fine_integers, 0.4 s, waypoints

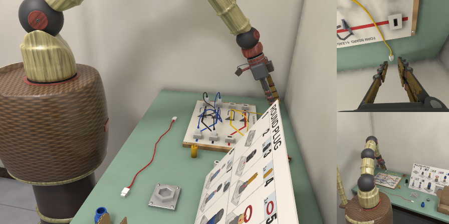R 840 146 66, 45 -11 -88, 29 96 3, 32. Camera 468 -887 531, -4 89 -45, 100 4 0
83966,14617,6609,4055,26271,-617,3175

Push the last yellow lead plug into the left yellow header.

83986,14575,6363,4069,26266,-605,3175
